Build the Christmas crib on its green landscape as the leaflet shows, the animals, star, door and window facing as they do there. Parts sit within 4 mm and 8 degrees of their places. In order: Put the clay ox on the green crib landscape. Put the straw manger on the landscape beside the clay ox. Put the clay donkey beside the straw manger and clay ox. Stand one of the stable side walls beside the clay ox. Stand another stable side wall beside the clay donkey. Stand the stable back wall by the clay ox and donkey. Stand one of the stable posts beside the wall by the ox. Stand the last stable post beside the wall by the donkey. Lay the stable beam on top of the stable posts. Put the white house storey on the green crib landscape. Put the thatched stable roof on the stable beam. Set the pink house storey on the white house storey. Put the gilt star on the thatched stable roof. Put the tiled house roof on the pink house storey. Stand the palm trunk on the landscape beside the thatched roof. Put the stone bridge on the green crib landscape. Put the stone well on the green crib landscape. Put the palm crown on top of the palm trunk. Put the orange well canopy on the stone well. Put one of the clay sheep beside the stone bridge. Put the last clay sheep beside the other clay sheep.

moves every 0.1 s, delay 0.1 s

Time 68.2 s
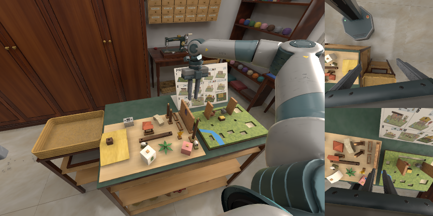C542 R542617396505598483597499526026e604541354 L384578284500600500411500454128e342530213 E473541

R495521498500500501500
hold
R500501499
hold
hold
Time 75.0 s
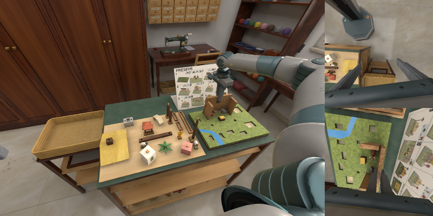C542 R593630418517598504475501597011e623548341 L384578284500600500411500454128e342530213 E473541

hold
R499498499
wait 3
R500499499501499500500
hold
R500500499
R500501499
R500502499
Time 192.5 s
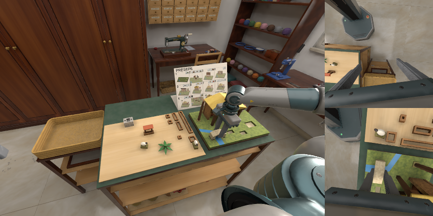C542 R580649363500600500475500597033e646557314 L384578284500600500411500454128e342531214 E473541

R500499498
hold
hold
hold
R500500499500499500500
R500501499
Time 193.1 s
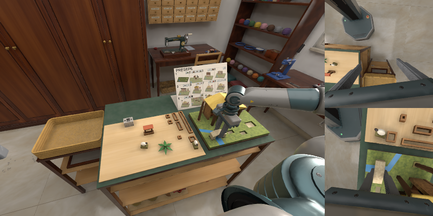C542 R580649363501600500474500597033e646557314 L384578284500600500411500454128e342531214 E473541

R500502499
R500503499
R500504499
R500505499
R500505499
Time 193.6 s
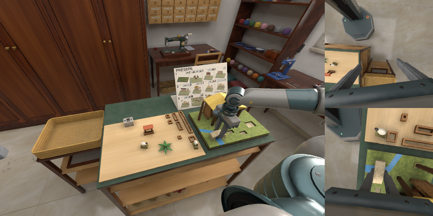C542 R580651363500600500474500597033e645557315 L384578284500600500411500454128e342531214 E473541

R500506499
R500506499
R500505499
hold
hold
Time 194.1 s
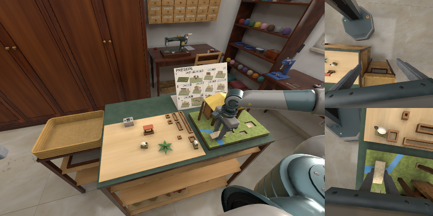C542 R580653363500600500474500597033e645557316 L384578284500600500411500454128e342531214 E473541

R500500499500500500510
R500500499500500500508
hold
hold
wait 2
R500487499
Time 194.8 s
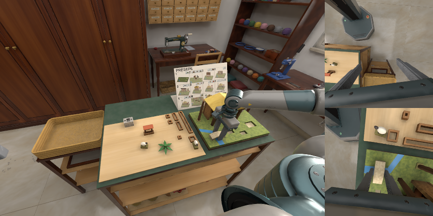C542 R580653363500600500474500597041e645557316 L384578284500600500411500454128e342531214 E473541

R500473499
R497455500500501500500
R491445501500503500531
R473453505500509500500
R456468509500514500500
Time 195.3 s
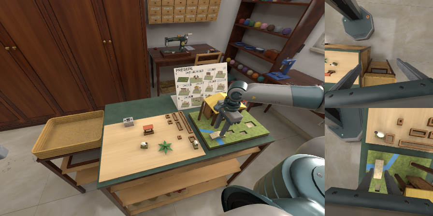C542 R578638363500600501476499597058e645556315 L384578284500600500411500454128e341531214 E473541

R441485512500519500500
R435494513500521500500e457492557 Le501500501
R433498513500522500500
R433498513500523500500
R433498512500523500500
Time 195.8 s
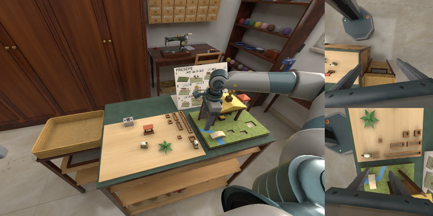C542 R553632369501600500505500600072e627552338 L384577284500600500411500454128e342530213 E473542

R432499512500523500500
R432499513501522500500
R432499513501522501500
R432499513501522501500e438495534
R433499513500523501500
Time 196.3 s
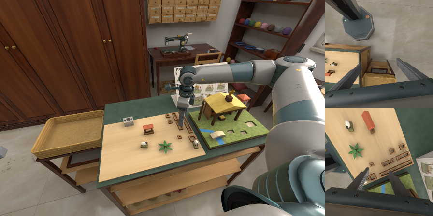C542 R523632375501600500539500592072e601550356 L384577284500600500411500454128e342530213 E473541

R433500513500523501500
R433501513501523501500
R433502513501522500500
R433503513501522500500
R433504513501522501500
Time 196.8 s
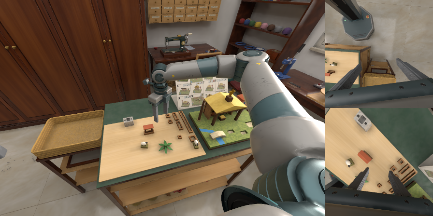C542 R493632381501600499568500573072e572550366 L384577284500600500411500454128e342530213 E473541

R434506513501522501500
R434509513501522501500e432506503
R435511513501522501500
R437515513501521500500
R441519513501520501500
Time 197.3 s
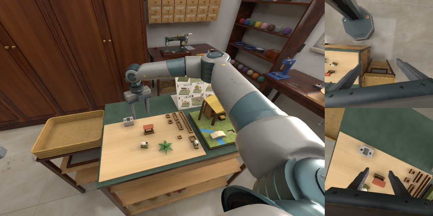C542 R464636387501600499589500546072e542554367 L384577284500600500411500454128e342530213 E473541

R453521510501516501500
R468522507501511501500
R485515504501506501500
hold
hold
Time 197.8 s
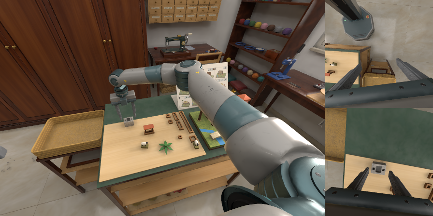C542 R448645390501600499596500529072e527560364 L385577284500600500411500454128e343530213 E473541

hold
R501499500
R501501500
R501506500501500500500
R501513500
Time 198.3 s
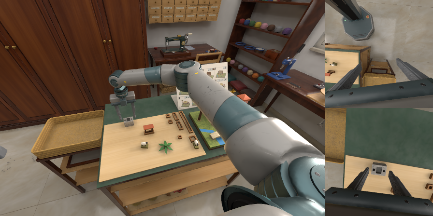C542 R448645390500600499596500528072e527560364 L384577284500600500411500454128e343530213 E473541

R501518500
R501520500
R501518499
R501514499
R501508499
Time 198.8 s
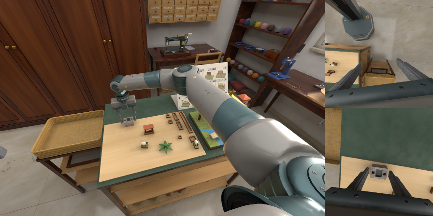C542 R447653390500600500596500528072e526565363 L384577284500600500411500454128e343530213 E473541

hold
hold
hold
R501499500500500500474
hold
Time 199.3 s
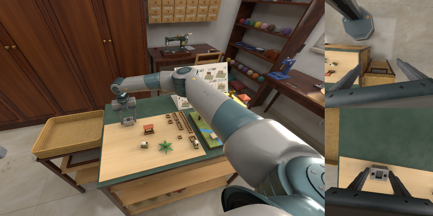C542 R447655390500600500596500528070e526565363 L384577284500600500411500454128e343530213 E473541

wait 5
R502499499
hold
R503498499
hold
hold
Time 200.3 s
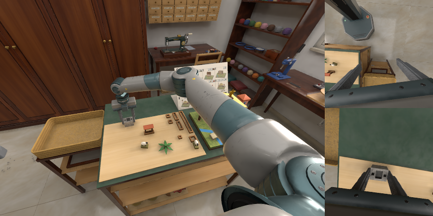C542 R448655390500600500596500528057e526565363 L384577284500600500411500454128e343530213 E473541

hold
R502486500
R503471500
R508454500
R513444499
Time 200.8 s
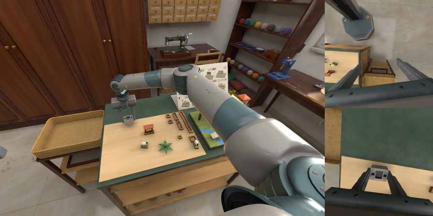C542 R449647390500600500596500528057e528561364 L385577284500600500411500454128e343530213 E473541

R522439498
R528438498
R536441498499500500500
R541444498
R547448498498500500500
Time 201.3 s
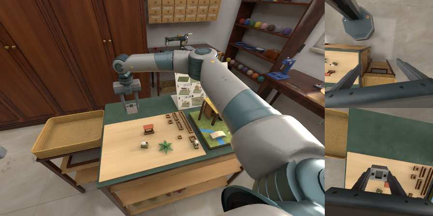C542 R461621390500600500596500528057e543546367 L384577284500600500411500454128e343530213 E473541

R551451498
R555456498e549476497
R559460498
R561464498498500500500
R563468498
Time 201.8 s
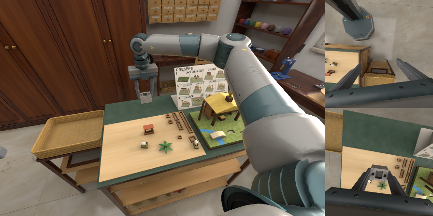C542 R484602390499600499596501528057e566536365 L384577284500600500411500454128e342530213 E473541

R565471498
R566475498498501499500
R567478498
R568481497
R568484497499500500500
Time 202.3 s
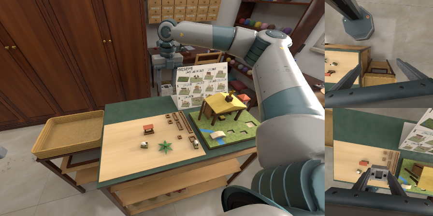C542 R512592389499600497596502527057e591534359 L384577284500600500411500454128e342530213 E473541

R569488497498500500500e552503476
R569491498
R569493498
R569495497499501500500
R569497497
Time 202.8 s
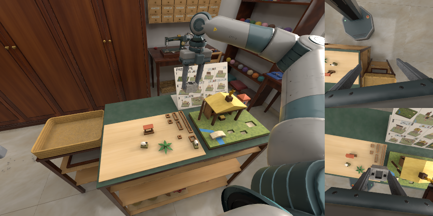C542 R542588389498600496596503527057e614537347 L384577284500600500411500454128e342530213 E473541

R570499497499500500500
R569499497499500500500
R569499497
R569499497499501499500
R569499497499501499500
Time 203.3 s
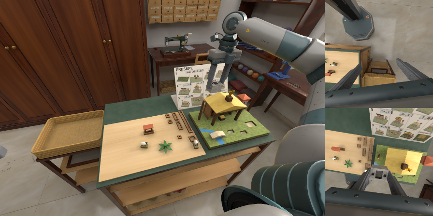C542 R572588388497600494596504527057e631544333 L384577284500600500411500454128e342530213 E473541

R569499497
R569499497499500500500
R569500497499500500500
R568506497
R566513497499500499500
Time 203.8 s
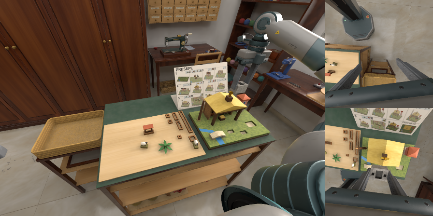C542 R602588388496600493596505526057e641549321 L384577284500600500411500454128e342530213 E473541

R562523498499500499500
R558532498
R553541498
R548547497500501499500
R541552497500501500500
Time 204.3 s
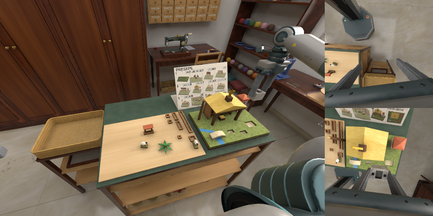C542 R627603387497600491596506526057e647554312 L384577284500600500411500454128e342530214 E473541

R535556498
R528560499e503508493 Le500500502
R523563498e502508497
R517563498
R512561498
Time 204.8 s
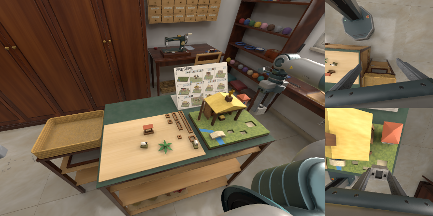C542 R640630387496599490597506525057e648557309 L384577284500600500411500454128e342530214 E473541

R507552499
R503540499
R501523499
R500510499
R500502498500500500500
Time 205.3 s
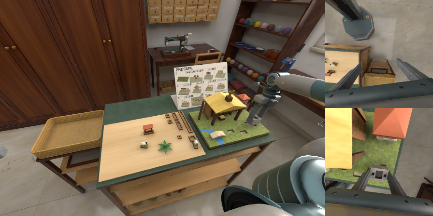C542 R642647387497600491597506525057e647557311 L384577284500600500411500454128e342530213 E473541

hold
R499498499
hold
R497499499
R495500499
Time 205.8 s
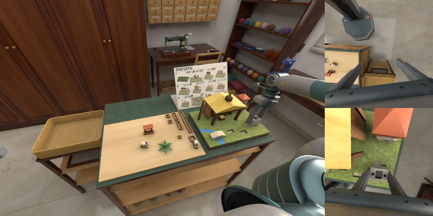C542 R641647387497599490597506525057e647557311 L384577284500600500411500454128e342530214 E473541

R496502498
R498502498
R499503498
R500502499
R500501501
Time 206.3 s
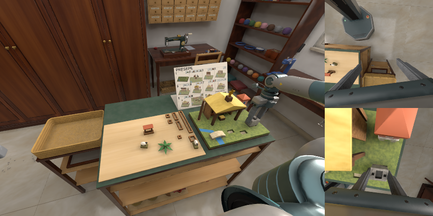C542 R640649387497599490597506525057e647557312 L384577284500600500411500454128e342530214 E473541

R501500502501500500500
R501501501503500499500
R500502499506500498500
R500503499507500497500
R499503498507500497500
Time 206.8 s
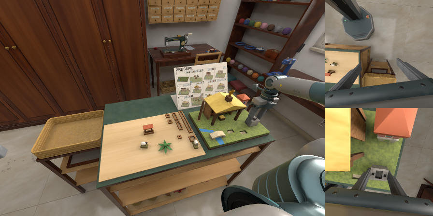C542 R641650387499600495597503525057e648557309 L384577284500600500411500454128e342530214 E473541

R499503498505500498500
R498504498
R499504499
R499503499
R499501499
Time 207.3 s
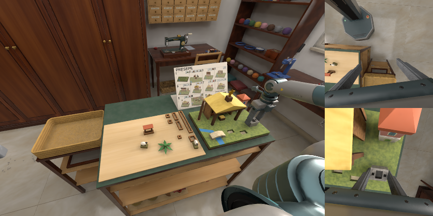C542 R641652387500600499597500525057e649558307 L384577284500600500411500454128e342530214 E473541

hold
hold
hold
R499499499500500500510
R499499499500500500508
hold
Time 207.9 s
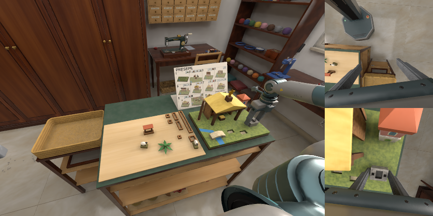C542 R640652387500600499597500526066e649558307 L384577284500600500411500454128e342530214 E473541

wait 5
R499498498
hold
hold
hold
R499489499
R499479499
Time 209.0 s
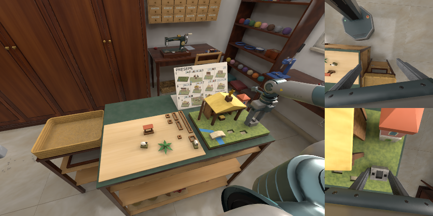C542 R640652387500600499597500525065e649558306 L384577284500600500411500454128e342530214 E473541

R498470499e502503491
R496467497
R491467496
R486469495500500500467
R481472494
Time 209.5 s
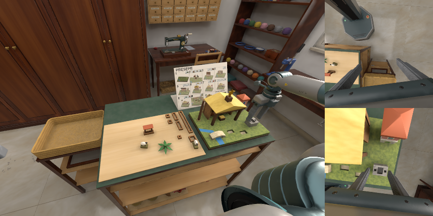C542 R638640386500600500597500526061e651559303 L384577284500600500411500454128e341530214 E473541

R477474493
R472476491500499500500
R467477489
R460477487
R454477486
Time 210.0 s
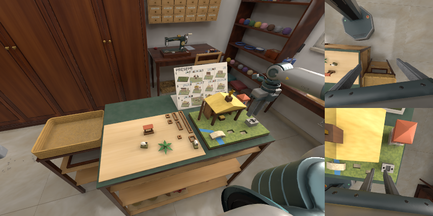C542 R627629383501600500597499526032e652558301 L384577284500600500411500454128e342530214 E473541

R447479483499499500500
R442480482
R438483481
R436485480500499501500
R435488480
